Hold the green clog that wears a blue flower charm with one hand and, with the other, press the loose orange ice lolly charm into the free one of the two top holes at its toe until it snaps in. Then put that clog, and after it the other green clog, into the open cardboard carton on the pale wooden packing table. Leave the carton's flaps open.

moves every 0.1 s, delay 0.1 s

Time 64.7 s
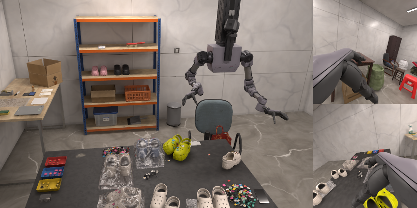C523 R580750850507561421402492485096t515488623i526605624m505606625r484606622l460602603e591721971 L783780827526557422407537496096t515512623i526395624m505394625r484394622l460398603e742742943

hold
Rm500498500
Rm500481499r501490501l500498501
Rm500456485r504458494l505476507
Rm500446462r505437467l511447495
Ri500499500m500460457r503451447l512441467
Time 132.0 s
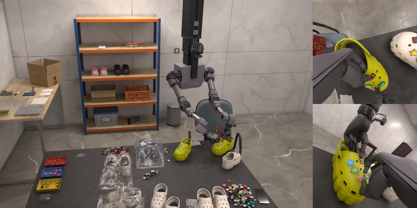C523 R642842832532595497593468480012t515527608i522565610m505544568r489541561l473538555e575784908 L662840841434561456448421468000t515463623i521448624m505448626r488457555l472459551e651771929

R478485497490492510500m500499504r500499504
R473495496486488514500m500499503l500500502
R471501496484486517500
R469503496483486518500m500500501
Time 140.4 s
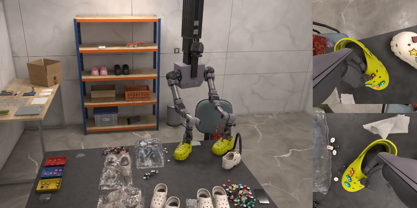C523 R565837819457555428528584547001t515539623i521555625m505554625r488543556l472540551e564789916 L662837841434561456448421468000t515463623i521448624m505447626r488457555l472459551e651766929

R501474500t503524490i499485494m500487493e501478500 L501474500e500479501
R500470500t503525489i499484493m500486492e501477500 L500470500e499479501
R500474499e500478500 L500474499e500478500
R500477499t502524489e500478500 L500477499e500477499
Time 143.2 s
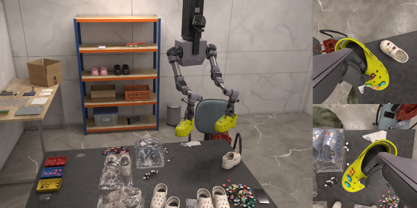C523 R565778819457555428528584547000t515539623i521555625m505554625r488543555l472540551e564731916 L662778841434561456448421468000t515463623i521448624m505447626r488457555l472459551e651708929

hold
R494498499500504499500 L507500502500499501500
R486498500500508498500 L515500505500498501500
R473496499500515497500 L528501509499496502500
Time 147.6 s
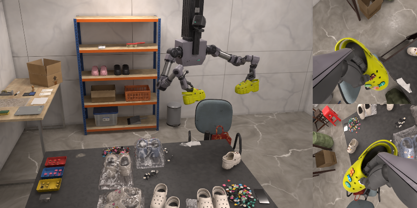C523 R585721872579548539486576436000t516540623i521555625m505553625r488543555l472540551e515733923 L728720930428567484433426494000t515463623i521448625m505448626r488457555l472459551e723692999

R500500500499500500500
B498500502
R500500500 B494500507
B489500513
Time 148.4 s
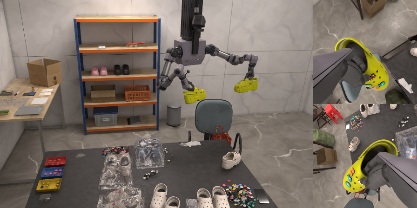C523 R590721879577548543490575435000t516540623i521555625m505553625r488543555l472540551e517733926 L729719945429567480433426490000t515463623i521448625m505448626r488457555l472459551e717692999

B468501538
B464501544
B460501548
B457501552
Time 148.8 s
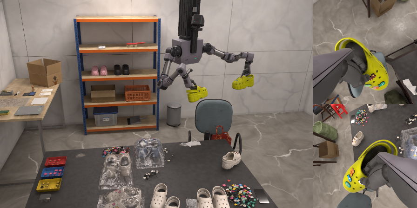C523 R597721892571548552497575434000t516540623i521555625m505553625r488543555l472540551e519733931 L728720974432567472435426483000t515463623i521448625m505448626r488457555l472459551e706692999

B454501556
B449500561
B447500564
B444500568
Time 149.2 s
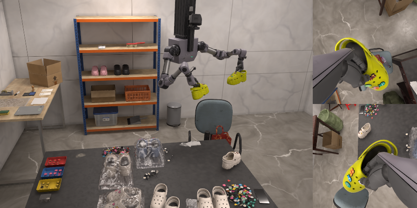C523 R604721913562548563508575435000t516540623i521555625m505553625r488543555l472540551e521733939 L720719999437567461438426472000t515463623i521448625m505448626r488457555l472459551e683691999

B441500571
B438500574
B435500579
B433500581
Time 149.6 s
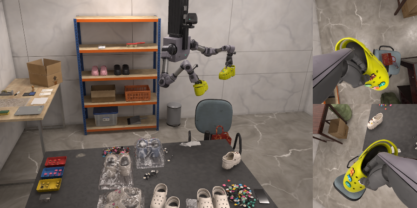C523 R609721940547548574522575438000t516540623i521555625m505553625r488543555l472540551e522733948 L701719999447567449446426460000t515463623i521448625m505448626r488457555l472459551e647691999

B432500582
Rt500521491i498481491m500488494 B430499584
B428499587
B428499587
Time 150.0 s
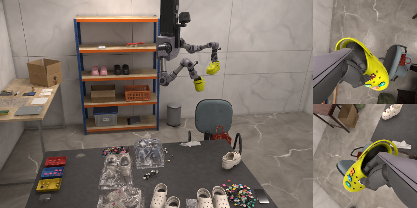C523 R607721972528548583536575445000t516540623i521555625m505553625r488543555l472540551e521733960 L667719999461567437457426448000t515463623i521448625m505448625r488457555l472459551e596691999

B427499588
B424499592
B423499592
B424499592
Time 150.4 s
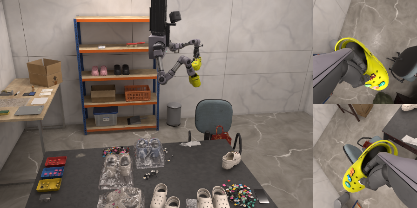C523 R597721999506548588549575456000t515539623i521555625m505553625r488543555l472540551e517733971 L618719999478567429472426439000t515463623i521448625m505448626r488457555l472459551e534691999

B426499590
B426498590
B426499589
B426499589
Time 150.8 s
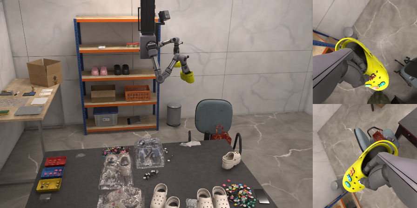C523 R578722999483548586559575470000t515539623i521555625m505553625r488543555l472540551e510733980 L559719999497567426488426433000t515463623i521448625m505448625r488457555l472459551e469691999

B426499590
B429499585
B429499585
B432500582
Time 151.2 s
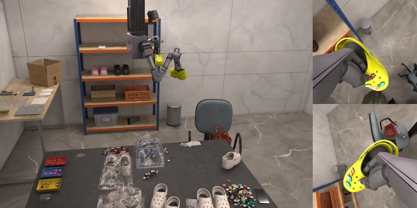C523 R554721999462548579564575486000t515539623i521555625m505553625r488543555l472540551e501733987 L496720999516567428505426433000t515463623i521448625m505448626r488457555l472459551e406691999

B433500581
B437500576
B439500574
B440500573
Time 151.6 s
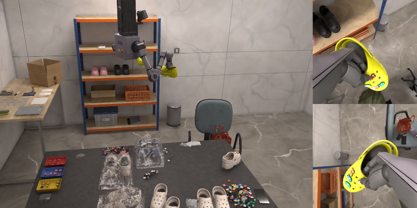C523 R530721999447548570566575499000t515539623i521555625m505553625r488543555l472540551e494733991 L446719999530567432519426435000t515463623i521448625m505448625r488457555l472459551e365691999

B444500567
B448500562
B451500559
B454501556
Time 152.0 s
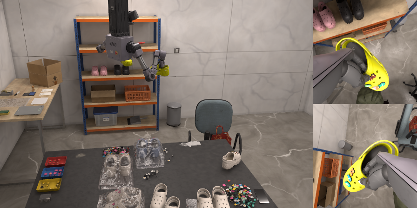C523 R503721999433548557565575513000t515539623i521555625m505553625r488543555l472540551e483733993 L392720999544567440533426441000t515463623i521448625m505448626r488457555l472459551e313691999

B458501551
Lt503478491i499517491 B461501547
B466501541
B469501538
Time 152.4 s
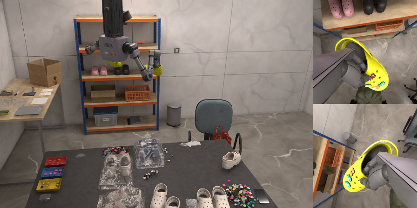C523 R484721999425548546562575522000t515539623i521555625m505553625r488543555l472540551e477733994 L358720999552567447541426446000t515463623i521448625m505448625r488457555l472459551e288691999

B474501532
B477501528
B481501522
B486501517
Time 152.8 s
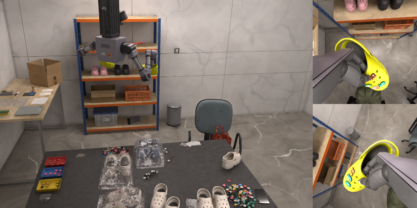C523 R472721999422548539560575528000t515539623i521555625m505553625r488543555l472540551e473733994 L339720999557567452546426450000t515463623i521448625m505448625r488457555l472459551e275692999

B490501512
B495501506
hold
hold
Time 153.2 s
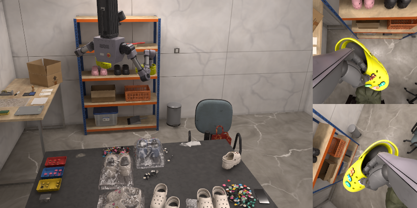C523 R468721999420548537559575530000t515539623i521555625m505553625r488543555l472540551e472733994 L332720999558567454547426451000t515463623i521448624m505448625r488457555l472459551e271692999

hold
hold
hold
B500501500
